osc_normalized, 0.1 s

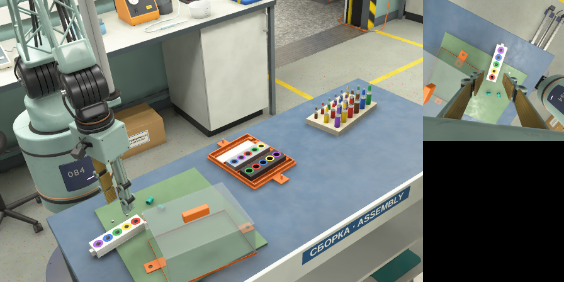R 551 1 141, 0 2 -100, -96 -29 0, 59. Base. Camera 1498 -234 930, -72 41 -56, 54 83 -9

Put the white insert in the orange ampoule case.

[-0.001, -0.048, -0.080, 0.001, 0.001, -0.071, 0.32, 0.000, 0.000, 0.000]
